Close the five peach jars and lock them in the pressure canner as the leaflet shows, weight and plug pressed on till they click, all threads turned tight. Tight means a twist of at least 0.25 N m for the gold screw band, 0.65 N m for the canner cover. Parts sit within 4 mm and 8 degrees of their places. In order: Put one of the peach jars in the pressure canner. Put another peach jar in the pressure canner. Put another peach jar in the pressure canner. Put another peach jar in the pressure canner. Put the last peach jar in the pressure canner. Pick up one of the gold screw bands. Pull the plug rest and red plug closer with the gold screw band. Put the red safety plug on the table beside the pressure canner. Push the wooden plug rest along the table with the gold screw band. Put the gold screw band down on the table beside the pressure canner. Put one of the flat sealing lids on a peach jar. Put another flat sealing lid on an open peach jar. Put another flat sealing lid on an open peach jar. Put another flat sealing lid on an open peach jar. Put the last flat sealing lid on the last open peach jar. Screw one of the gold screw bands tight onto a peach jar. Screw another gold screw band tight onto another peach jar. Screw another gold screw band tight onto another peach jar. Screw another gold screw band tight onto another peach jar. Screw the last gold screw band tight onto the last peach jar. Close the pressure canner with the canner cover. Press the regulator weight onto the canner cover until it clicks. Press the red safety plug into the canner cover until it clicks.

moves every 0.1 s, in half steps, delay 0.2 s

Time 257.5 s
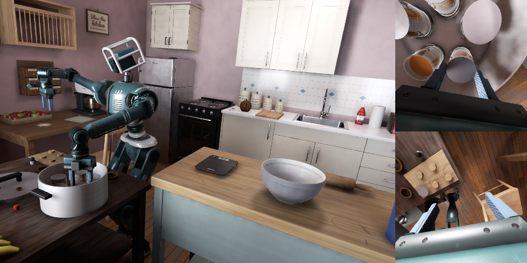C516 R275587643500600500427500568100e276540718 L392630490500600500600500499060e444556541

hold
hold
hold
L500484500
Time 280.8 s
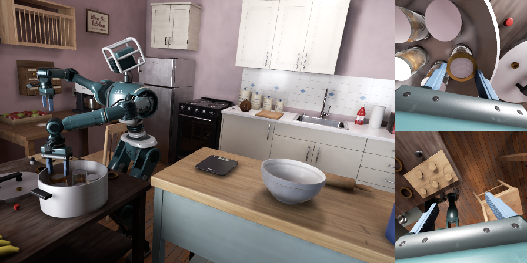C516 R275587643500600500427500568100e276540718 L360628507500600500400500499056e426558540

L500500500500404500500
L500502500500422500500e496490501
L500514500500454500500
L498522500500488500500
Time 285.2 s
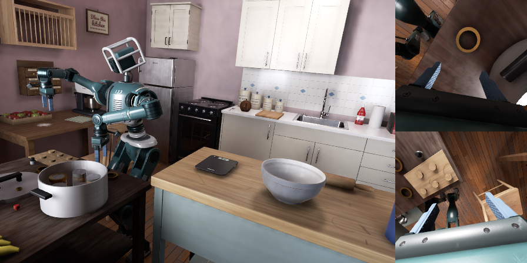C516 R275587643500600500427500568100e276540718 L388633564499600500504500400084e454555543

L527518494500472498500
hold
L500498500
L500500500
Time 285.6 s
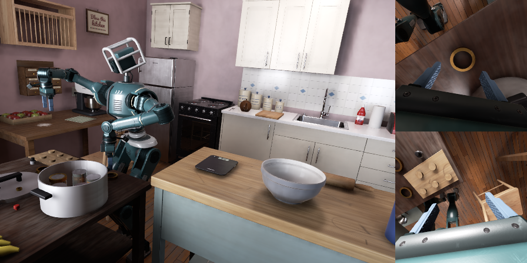C516 R275587643500600500427500568100e276540718 L397640563500600500534500406084e467561548

L500506500
L504528499
L506552499
Re500498500 L506564499e491526495
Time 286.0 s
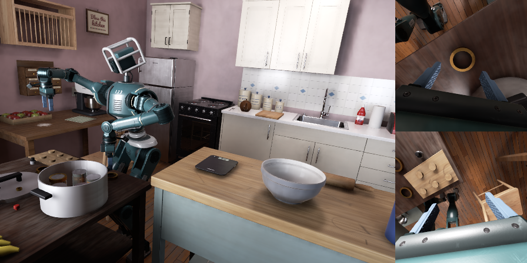C516 R275587643500600500427500568100e276540718 L397641563500600500534500406084e467561548

L504560499
L502544500
L500524500
L500510500
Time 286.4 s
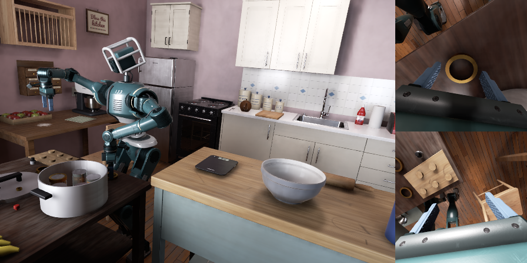C516 R275587643500600500427500568100e276539718 L398653562500600500534500406084e464565547

hold
hold
L500500500500500500473
hold
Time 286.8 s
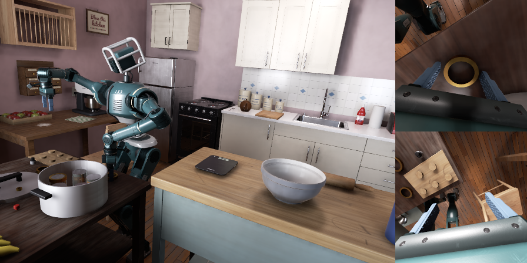C516 R275587643500600500427500568100e276540718 L398655562500600500534500406084e463566547

hold
hold
hold
hold
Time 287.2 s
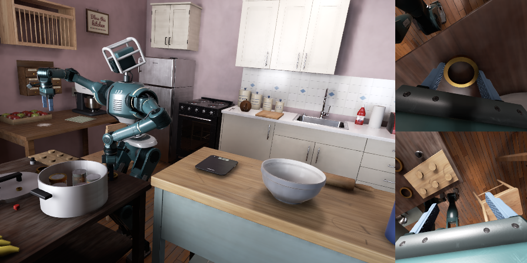C516 R275587643500600500427500568100e276540718 L398655562500600500534500406067e463566547

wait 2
L500486500
L498472498500496500500
L487452494500478500500
L474434490500456500500
L461410486500436500500
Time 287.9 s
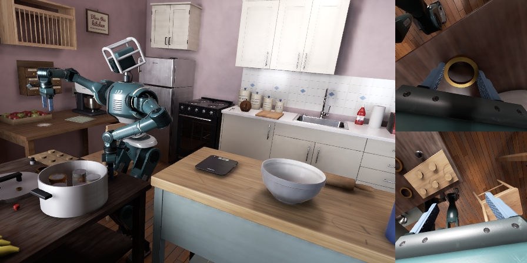C516 R275587643500600500427500568100e276540718 L398652562500600500535500406067e464565547

L453394483500422500500e478466491
L450386479502414500500e468458489
L450384477502412498500
L455390473500408498500
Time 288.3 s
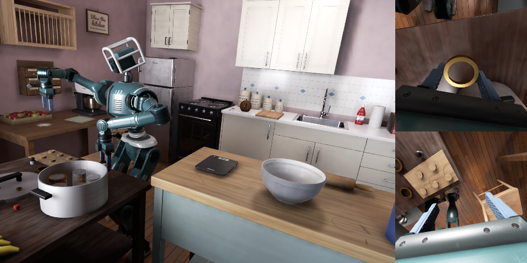C516 R275587643500600500427500568100e276540718 L391634560499600500571500430067e463560546

L464398465500406498500
L478414453500402500500
L493432440500402500500e499472504
L507452428500402500500
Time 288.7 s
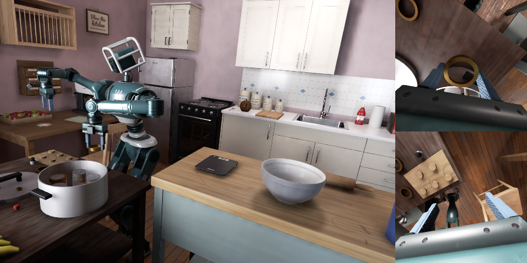C516 R275587643500600500427500568100e276539718 L382610554500600500599500490067e456552544

L520466420500404498500
L534482410498404498500
L544494404498402498500
L549512401498402500500
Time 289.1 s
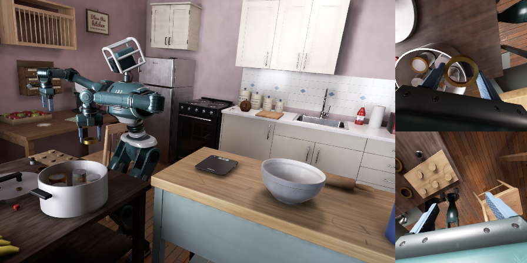C516 R275587643500600500427500568100e276539718 L382599539500600501582500558067e457549545

L548530403500408500500
L539564423500428498500e506512501
L526594449498450498500
L512592476498474500500
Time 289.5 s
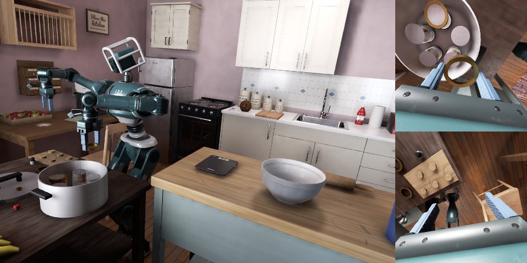C516 R275587643500600500427500568100e276539718 L392601519499600501524500597067e462551547

L505572493
L500538500
hold
L498500500
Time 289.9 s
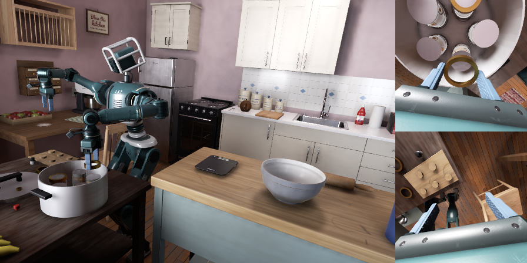C516 R275587643500600500427500568100e276539718 L395618512500600501500499600067e462555546

hold
L500504500
L500522502
L503542504
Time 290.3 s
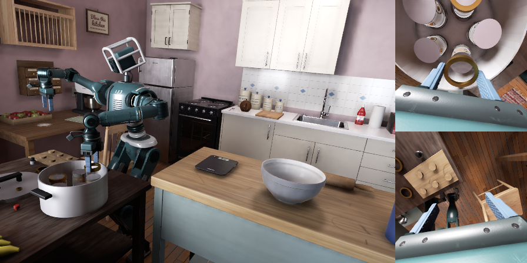C516 R275587643500600500427500568100e276539718 L395620512500600500501500600067e461556546

L503544504
L500536502
L500528500
L500522500
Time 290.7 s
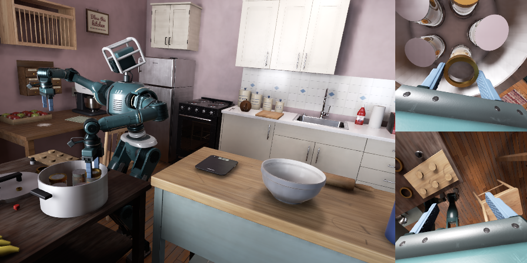C516 R275587643500600500427500568100e276539718 L396628512500600500501500600067e461558546

L500512500
hold
hold
L500506500500530500500
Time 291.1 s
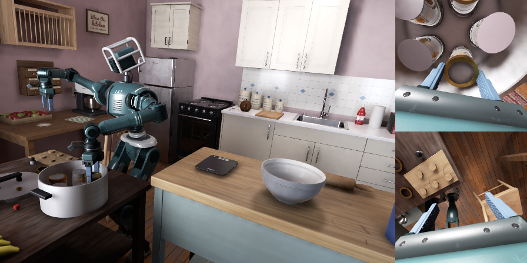C516 R275587643500600500427500568100e276539718 L395632512499600500501500600067e461559546

L500512498500562500500
L500510498500586500500e496498499
L500508500500600500500e496494499
L500508500500606500500
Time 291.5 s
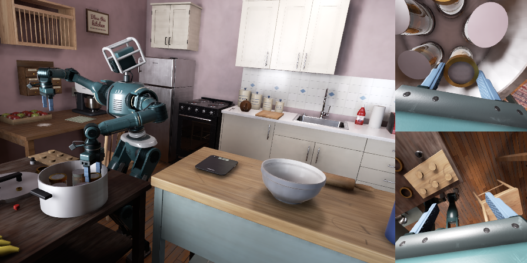C516 R275587643500600500427500568100e276539718 L396632512500600500529500596067e460559545

L498508500500606500500
L498508498500608500500
L498508498500608500500
L500508500500608500500
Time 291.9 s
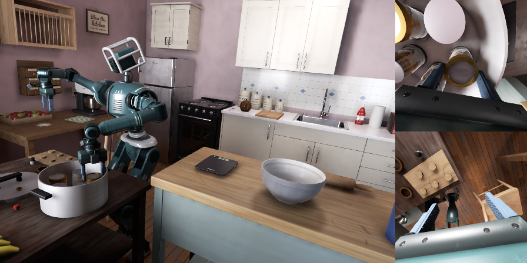C516 R275587643500600500427500568100e276540718 L395632512500600500587500549067e460559545

L500508500500608500500
L498508500500608500500e496498499
L498508500500606500500e496494499
L498508500500608500500
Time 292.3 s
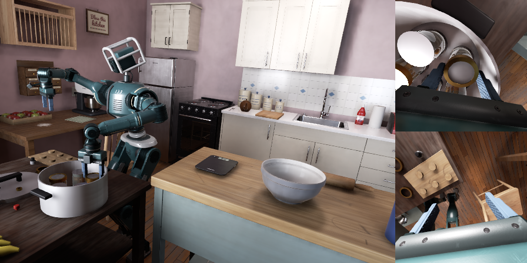C516 R275587643500600500427500568100e276539718 L395632512500600500596500473067e460560545

L500508500500608500500
L502508502500608500500
L502508502500606500500
L500508502500606498500
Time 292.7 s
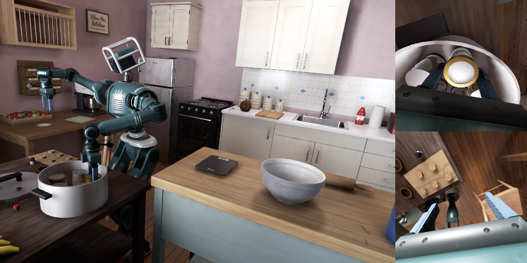C516 R275587643500600500427500568100e276539718 L395632512500600500549500413067e460559545

L502508502500608498500e496500499
L502508502500608500500e500498500
L502508502502608500500
L502508502500608500500
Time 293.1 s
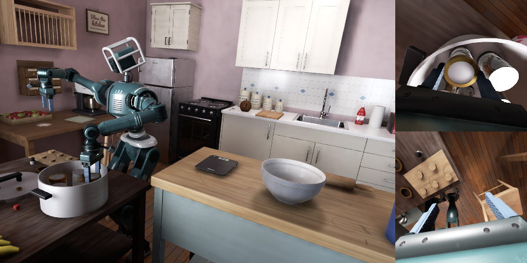C516 R275587643500600500427500568100e276539718 L395633512500600499474499404067e460560545

L502508502500608500500
L502508502500608500500
L502508502502606498500e496500499
L502508502502606500500e496496499
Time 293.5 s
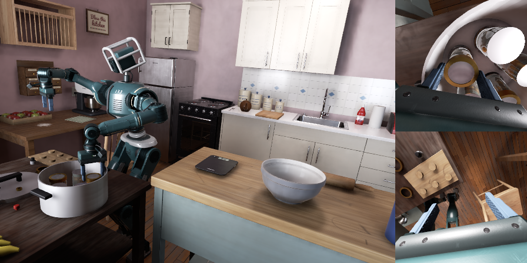C516 R275587643500600500427500568100e276539718 L395633512499600499413499450067e461560545

L502508502500608500500e500498500
L502508502500608500500e500500500
L502508500502606500500
L502508502502594500500
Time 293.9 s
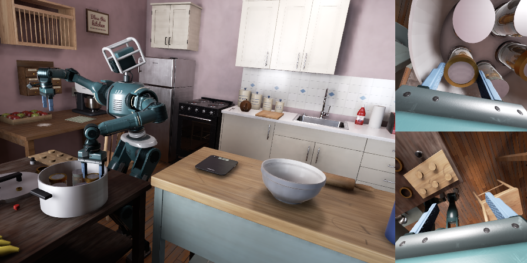C516 R275587643500600500427500568100e276540718 L395633512499600499403500525067e460559545

L502508502500578500510
L502508502500546500507
L500504500500518500500
hold
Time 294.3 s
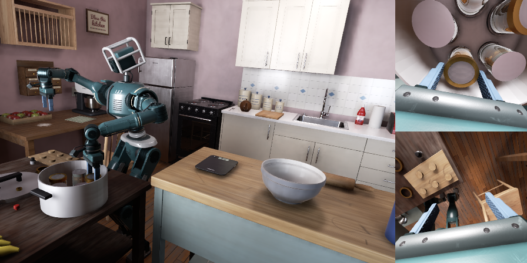C516 R275587643500600500427500568100e276539718 L396634512500600499437500577076e461560545

L500494500500494500500
L500478500500468500500
L500462500500438500500
L500470500500414500500
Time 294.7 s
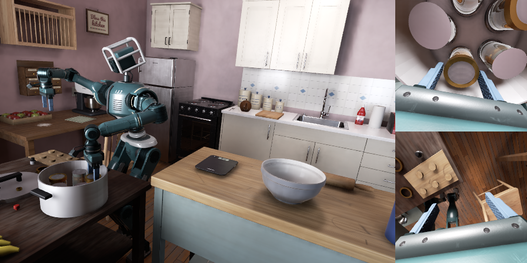C516 R275587643500600500427500568100e276539718 L396633512500600500436500577074e461560545

L500488500500400500474e496492499
L500500500500394500500
L498500500500392500500
L500500500500392500500
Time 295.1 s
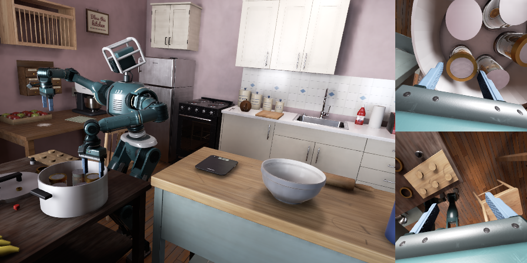C516 R275587643500600500427500568100e276539718 L396628512500600500403500523069e461559546

L500500500500394500500
L500502500500404500500
L500504500500422500500e498492500
L500512500500454500500
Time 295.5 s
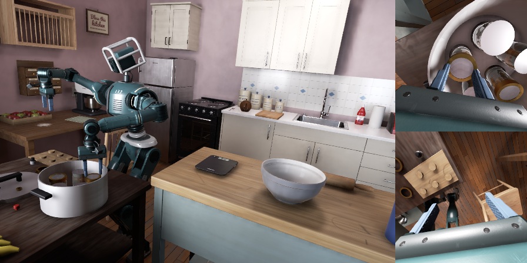C516 R275587643500600500427500568100e276539718 L395628512500600500415500448048e461559546

L500522500500490500500
L500524500500528500500
L500524500500562500500
L500530500500588500500
